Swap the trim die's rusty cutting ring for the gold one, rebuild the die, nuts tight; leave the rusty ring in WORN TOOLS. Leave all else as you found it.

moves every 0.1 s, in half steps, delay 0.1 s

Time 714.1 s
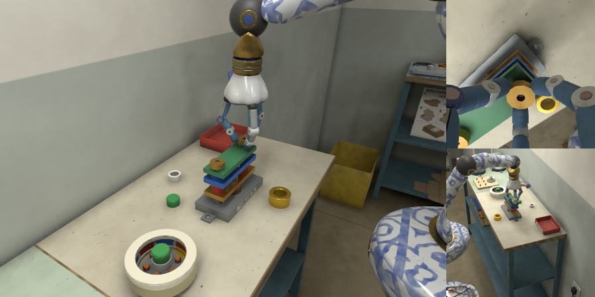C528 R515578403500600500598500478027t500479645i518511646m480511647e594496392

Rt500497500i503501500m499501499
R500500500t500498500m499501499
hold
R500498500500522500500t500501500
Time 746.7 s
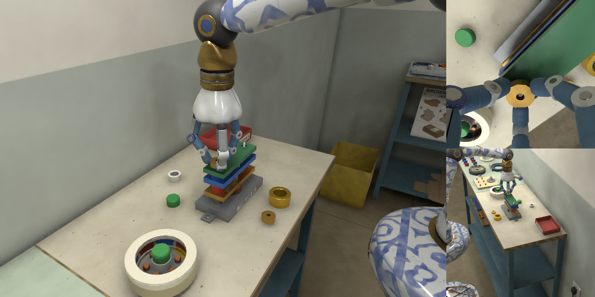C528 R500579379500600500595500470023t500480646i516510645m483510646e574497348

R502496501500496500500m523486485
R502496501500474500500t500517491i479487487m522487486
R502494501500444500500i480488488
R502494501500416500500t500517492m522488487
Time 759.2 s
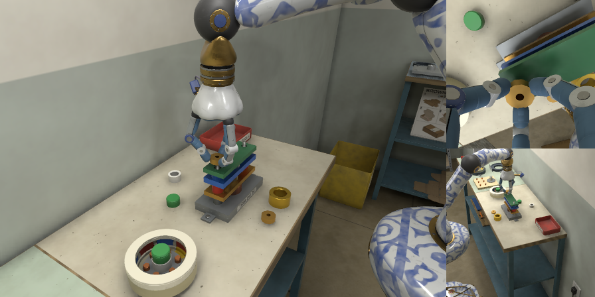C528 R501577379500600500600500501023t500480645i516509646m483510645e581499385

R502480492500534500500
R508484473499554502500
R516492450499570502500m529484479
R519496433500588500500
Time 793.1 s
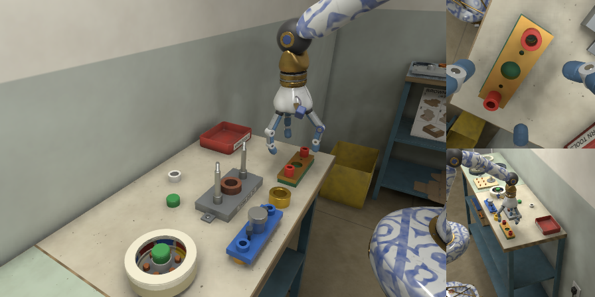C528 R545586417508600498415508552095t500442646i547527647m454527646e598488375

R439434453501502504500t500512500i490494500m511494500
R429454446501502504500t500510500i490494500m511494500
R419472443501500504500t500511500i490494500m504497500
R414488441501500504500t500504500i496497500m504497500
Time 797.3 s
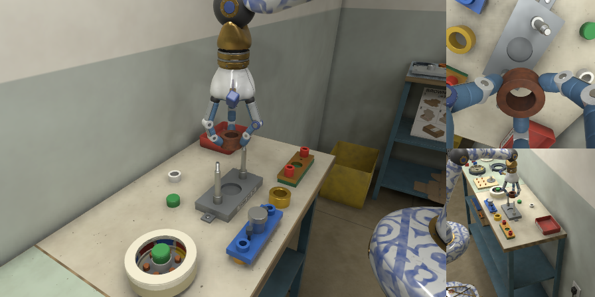C528 R507572395500600501415499552041t500472646i525514646m475515646e584493371

R497500602
R496500606
R495500608501500503500
R497502608
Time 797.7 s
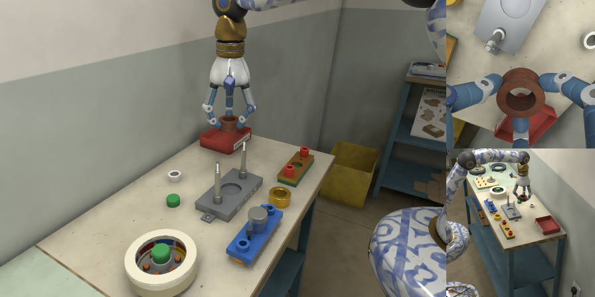C528 R506572416500600500415500552041t500472646i525514646m475515646e579498380

R498504606
R498516604
R502528599
R503542589
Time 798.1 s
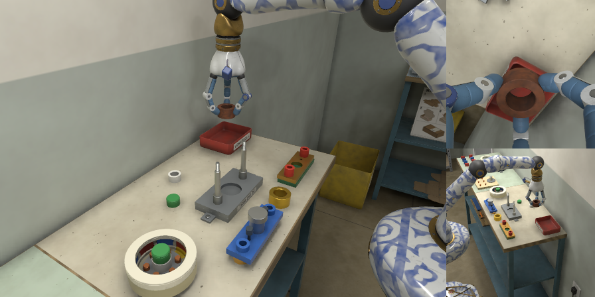C528 R505574440499600500415499552041t500472646i525514646m475515646e573509393

R506548575
R505540556504500501500
R503526537
R501512517
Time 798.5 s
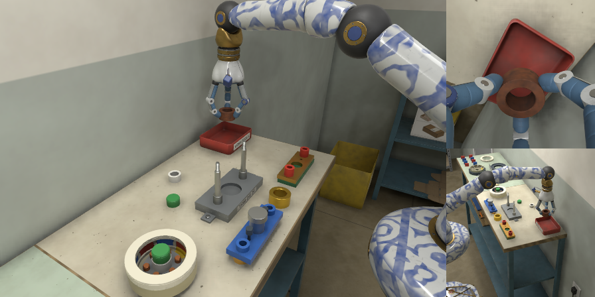C528 R506584456499600501415498552041t500472646i525514646m475515646e569522403

hold
hold
Rm529480481
R500500500
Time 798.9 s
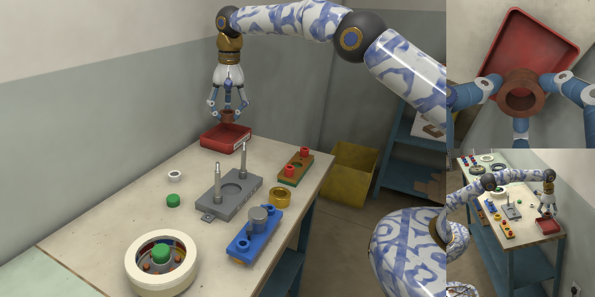C528 R506585459498600502415497552041t500472646i525514646m475515646e569524404

R496512501498502499500
R494528500498504499500
R491546501499504497500
R494554500499504497500
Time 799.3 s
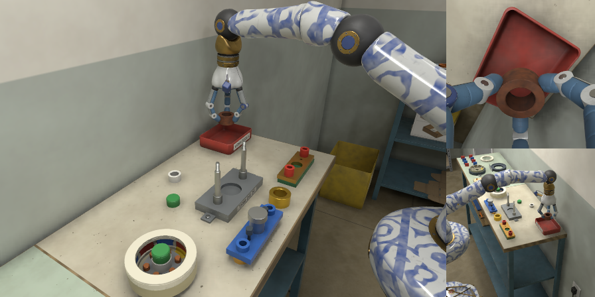C528 R505589459498600501415498553041t500472646i524514646m475514646e568526405

R496552501
R498542499
R500532500
R500522500
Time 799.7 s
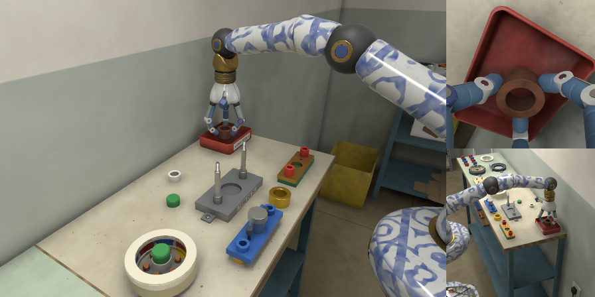C528 R504600459500600500416500555041t500472646i524514646m475514646e566530406

R501512498
R501502498
hold
hold
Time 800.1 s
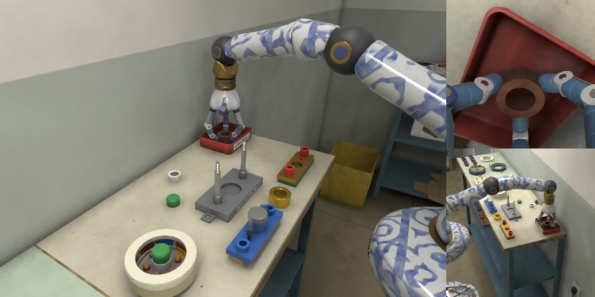C528 R504603459500600500416500555041t500472646i524514646m475514646e566530406

R500498500t500518492i478487489m524485487
Rt500506498i492495497m509494497
Rt500499500i500501500m499500500
Rt500499500i501501500m499501500
Rt500499500i501501500m499501500
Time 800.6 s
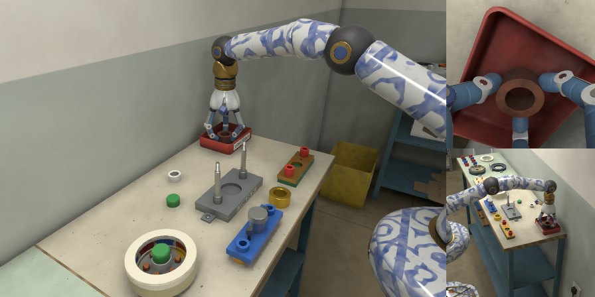C528 R504603459500600500416500555044t500470646i526514646m474515647e566530406

Rt500499500i501501500m499501500
hold
hold
R500482500
R500460500501500503500
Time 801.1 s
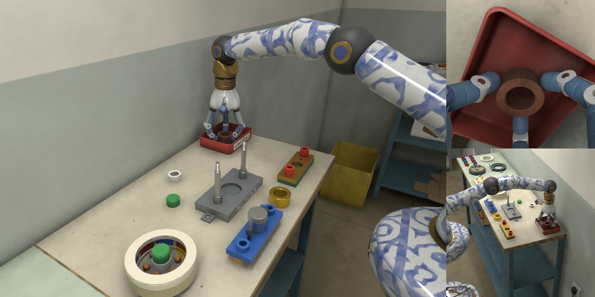C528 R504603459500600500416500555048t500468646i527516646m472516647e566530406

R503434497m499500500
R507418490503500503500t500499500i501500500
R513414471502498501500
R520420450499498497500t500497500i503501500m498502499
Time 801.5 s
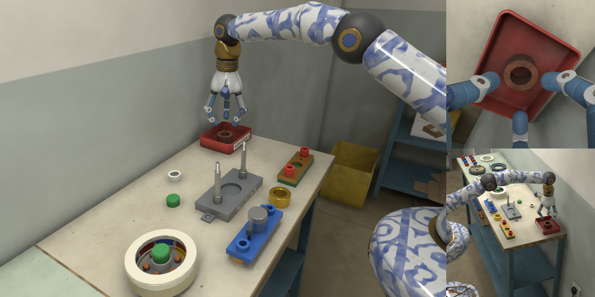C528 R505588457497600502416497555049t500468646i527516646m471516647e568524404

R526432431497500497500t500495500i505503500m496503499
R534444420497500497500m497502500
R539462410497498497500e552422447
R540480406
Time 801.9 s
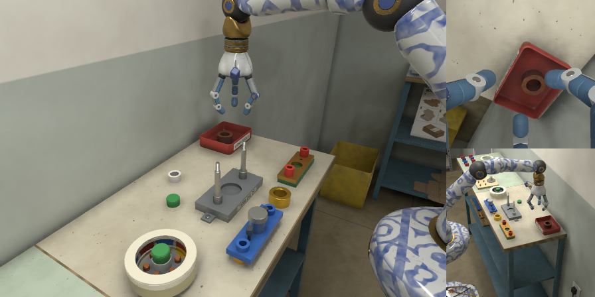C528 R511574442499600501416498554058t500463646i532518646m468518646e576508394

R542492402
R542498400
R542500400
R542502402498498499500
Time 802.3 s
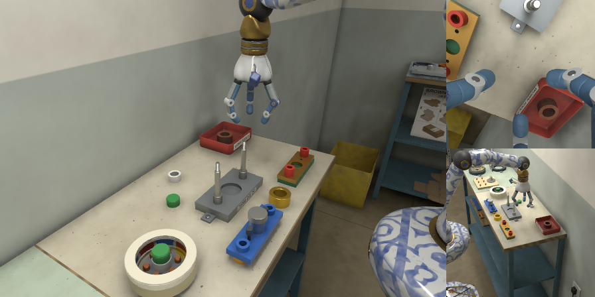C528 R521573421499600501415499553059t500462646i533519646m468518647e588493381

R542502400
R542502402
R540510408
R535524415
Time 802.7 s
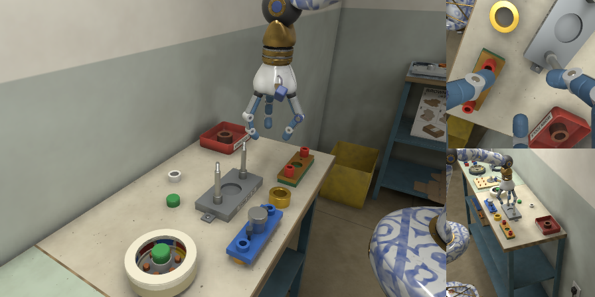C528 R530573400499600501415499553059t500462646i533519646m468518647e600485369

R526544433498498499500
R516558455
R509554471
R505540483498500499500
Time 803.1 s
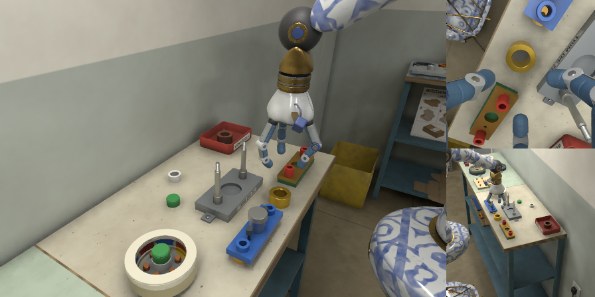C528 R536583387499600501415499552059t500462646i533519646m468518647e605483363

R502520492
R501506498
hold
hold
R498520499
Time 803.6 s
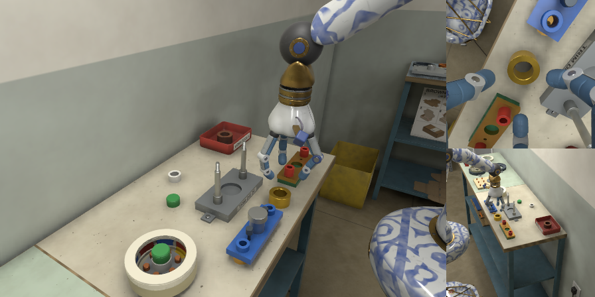C528 R536587385500600500415500552059t500462646i533519646m468518647e604484364

R494542500
R492558499
R494564500
R498554499500500500500
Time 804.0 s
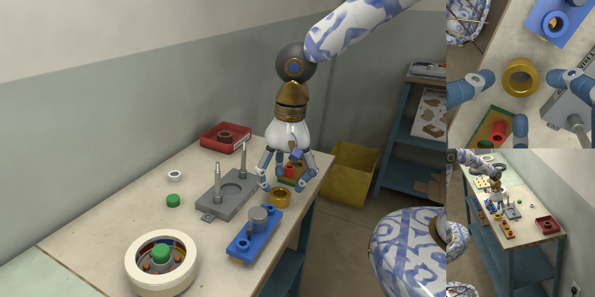C528 R535597385500600500415500552059t500462646i533519646m468518647e599485366

R500538500
R502520501
hold
hold
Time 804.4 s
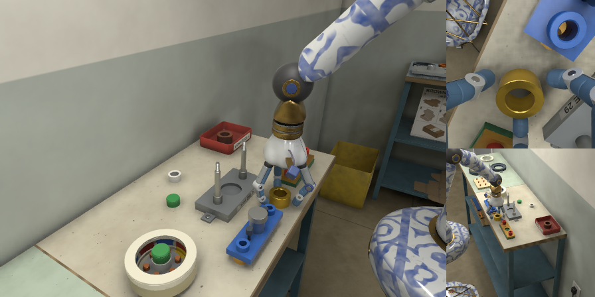C528 R535604385500600500415500552059t500462646i533519646m468518647e594487368

Rt500502500i498499500m503499500
Rt500508500i493496500m507496500
R500500500t500511500i490494500m511494500
Rt500511500i490494500m510494500
Rt500501499i498499499m503498498
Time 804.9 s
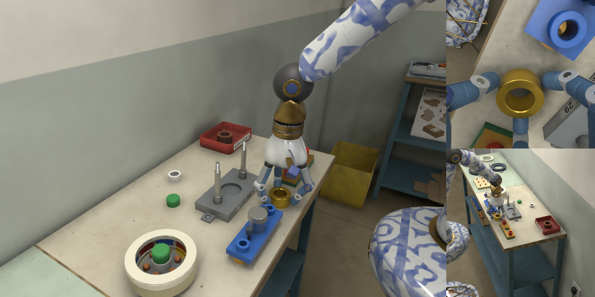C528 R535604385500600500415500552046t500469646i527516646m473516647e594487368

Rt500510495i487493494m515491492
Rt500520490i476486486m526484484
Rt500524489i472484483m530482482
Rt500524489i471484483m530482482
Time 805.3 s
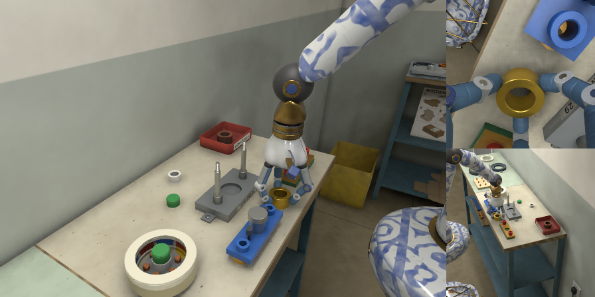C528 R535604385500600500415500552042t500471646i525514646m475515646e594488368

hold
hold
R501478498
R503454499
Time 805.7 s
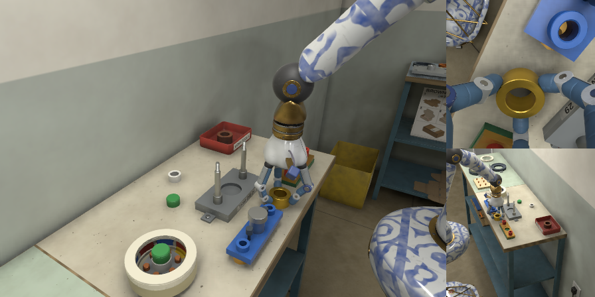C528 R535604385500600500415500552041t500471645i524514645m475515646e594488369

R503428499
R497408501
R481398509
R462402513
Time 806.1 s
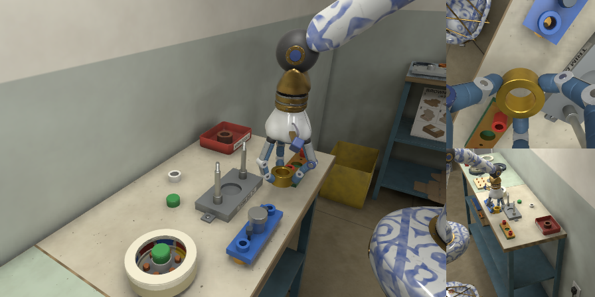C528 R534587385500600500415500552041t500471645i524514645m475515646e602484365

R440422519
R422446520
R412470518
R414492515
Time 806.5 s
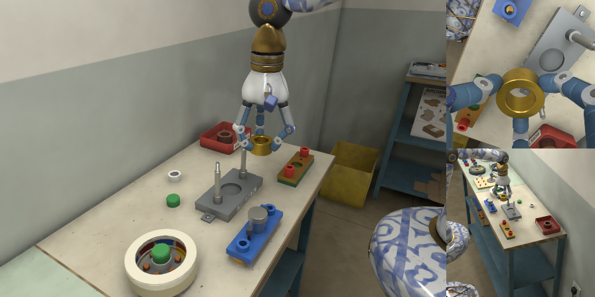C528 R520572389500600500414500552041t500471645i524514645m475515646e597486366

R434516509
R458536506
R482558503
R496572501
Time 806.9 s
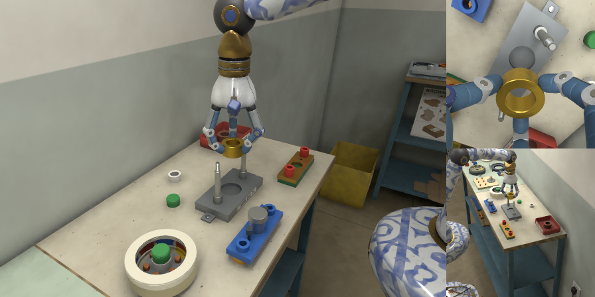C528 R508577391501600500414501552041t500471645i524514645m475515646e585492371

R500566500
R502546501
R502524501
hold
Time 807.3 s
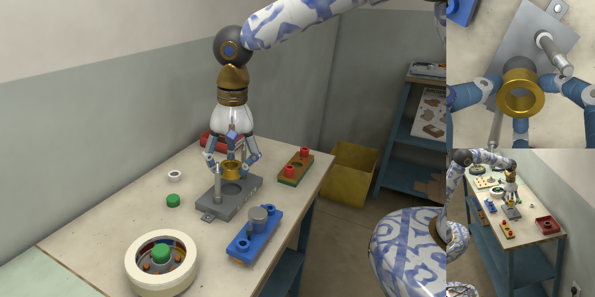C528 R508590391500600500415500552041t500471645i524514645m475515646e581495373

hold
hold
R502516501
R503536499m529481482
R503540499
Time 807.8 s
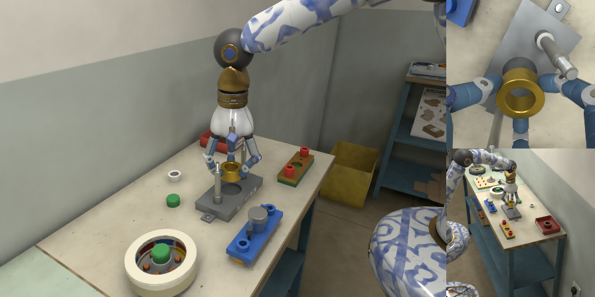C528 R508592391500600500415500552041t500471645i524514645m475515646e580495373

R500532500
R500524500
R502520501
R502510501
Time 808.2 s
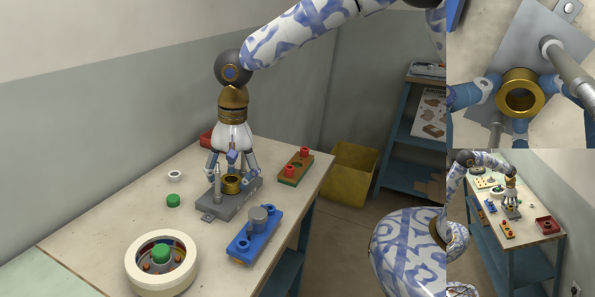C528 R508600391500600500415500552041t500471645i524514645m475514646e577497374

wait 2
R500498500t500518492i478487489m523485488
Rt500506498i492495497m508495497
Rt500499500i501500500m499500500
Rt500499500i501501500m499501500
Rt500499500i501501500m499501500
Rt500498500i501501500m499501500
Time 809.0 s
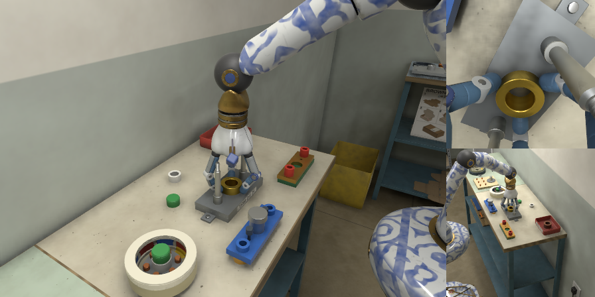C528 R508601391500600500415500552046t500469646i526515646m473515646e577498374

Rt500494500i505503500m495503500
Rt500488500i511506500m490506500
Rt500484501i515508501m486508501
Rt500484501i515509501m485509501
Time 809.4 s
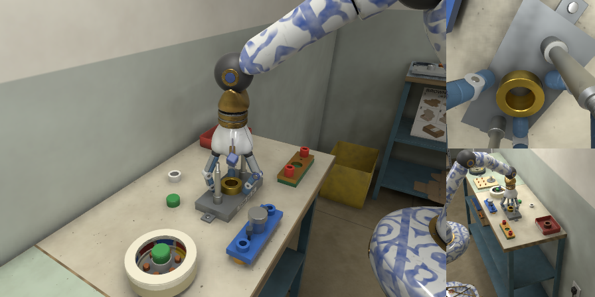C528 R508601391500600500415500552063t500460646i533519646m466519646e577498374

Rm490506500
Ri506503500
R500498500
R500482500
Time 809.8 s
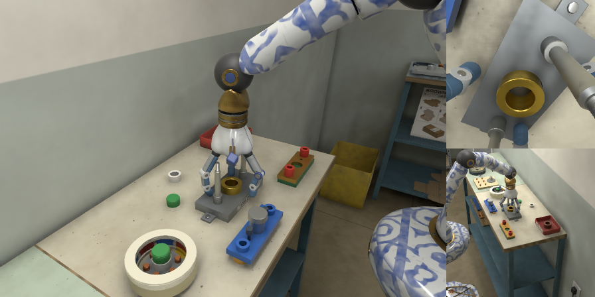C528 R508601391500600500415500552090t500447647i546526647m454526647e577498374

R500460500t500499500
R500432500499500497500
R500412500
R500406500499500497500
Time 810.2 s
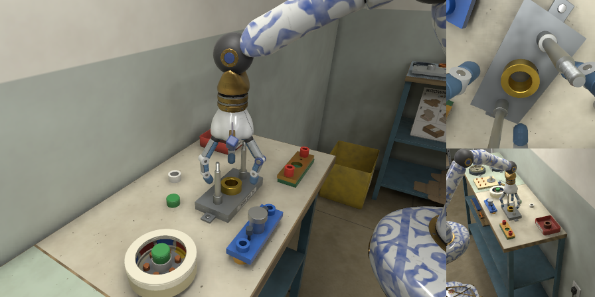C528 R508590391501600499415501552091t500446647i546526647m454527647e580496373

R504412501499500497500
R515440511
R531464522499500497500
R556484536
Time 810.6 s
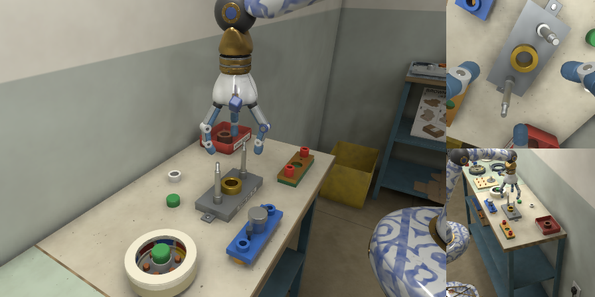C528 R510574392502600499414502552091t500446647i546526647m454527647e585492371

R577496549499502497500
R589502557499502497500
R590504560499500496500
R589508562499500496500
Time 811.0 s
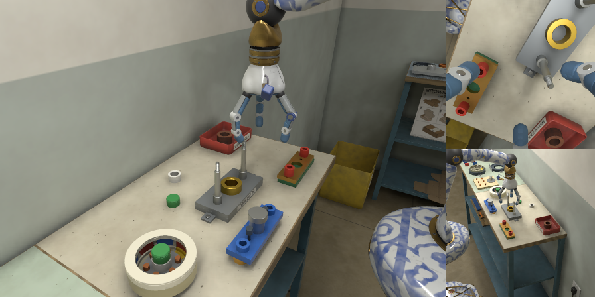C528 R526573403503600498415503552091t500446647i546526647m454527647e594488371

R586518559497500495500
R574538553
R558556543
R541552530499500497500
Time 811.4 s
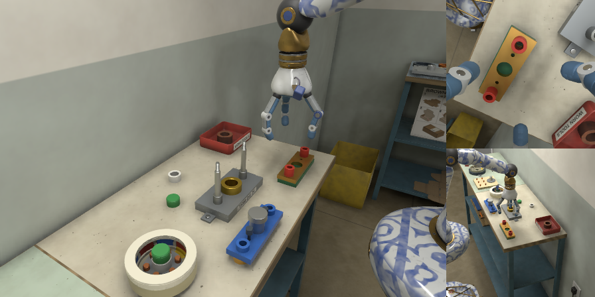C528 R544580416505600496415506552091t500446647i546526647m454527647e601486372

R526538519
R512520510501500498500
hold
R500500500
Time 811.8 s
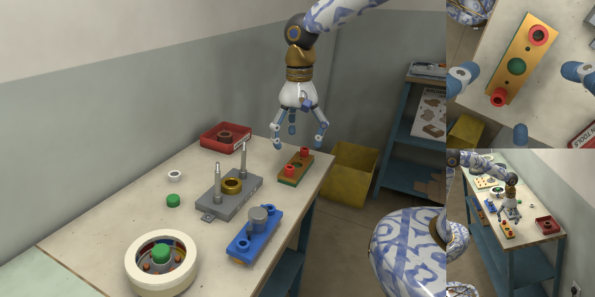C528 R548587420506600496415507552091t500446647i546526647m454527647e601487375

hold
R500502500
R497512501
R495526503
R494544505502502501500
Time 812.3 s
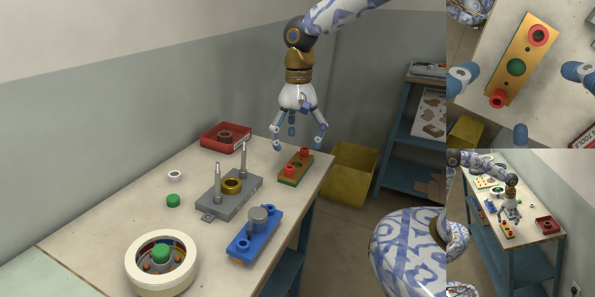C528 R548589420506600496415507552091t500446647i546526647m454527647e600487376

R494556505
R495556503
R497548501
R500536500
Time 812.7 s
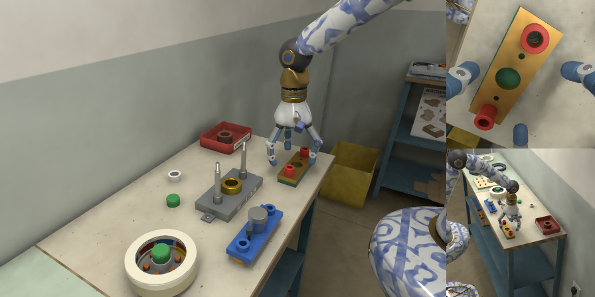C528 R547600420506600497416507553091t500446647i546526647m454527647e595490380

R500528500
R500516500
hold
hold
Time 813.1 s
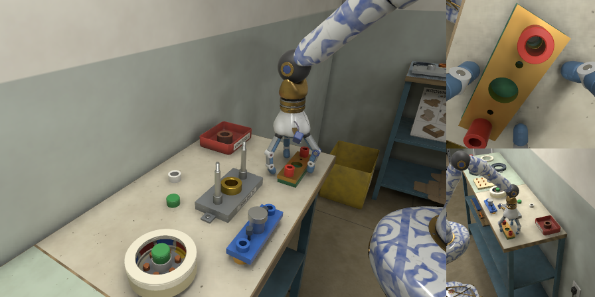C528 R547605420506600497416507553091t500446647i546526647m454527647e593492382

Rt500502500i498499500m502499500
Rt500507500i493496500m507496500
Rt500511500i490494500m510494500
Rt500512500i490494500m510494500
Rt500499500i489494500m510494500
